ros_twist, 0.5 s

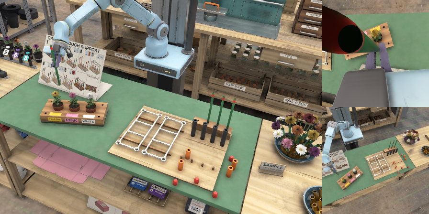R 700 -284 270, 70 18 -69, 23 -97 -1, 9. Base. Camera 1697 683 1064, -73 -28 -63, -40 92 5

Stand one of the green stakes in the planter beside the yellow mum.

twist: {linear: {x: 0.131, y: -0.007, z: -0.088}, angular: {x: 0.01, y: 0.00, z: -0.17}}
gripper: {position: 0.000}
cmd_vel: {linear: {x: 0.000, y: 0.000}, angular: {z: 0.000}}
